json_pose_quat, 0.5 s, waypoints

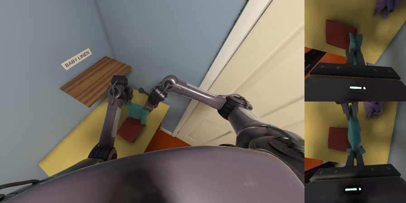R 474 -30 246, 20 38 -91, 88 -47 0, 7. L 528 75 246, -3 -5 -100, 88 -47 0, 8. Base. Camera 126 -14 843, 54 -10 -83, -18 -98 0
{"right": {"position": [0.474, -0.030, 0.246], "rotation": [0.113, -0.837, -0.503, -0.186], "gripper": 0.007}, "left": {"position": [0.528, 0.075, 0.246], "rotation": [0.014, 0.858, 0.514, -0.023], "gripper": 0.008}, "base": [0.000, 0.000, 0.000]}

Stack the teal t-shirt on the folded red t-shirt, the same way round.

{"right": {"position": [0.487, -0.033, 0.237], "rotation": [0.098, -0.877, -0.429, -0.194], "gripper": 0.008}, "left": {"position": [0.558, 0.062, 0.238], "rotation": [0.013, 0.897, 0.442, -0.022], "gripper": 0.007}}
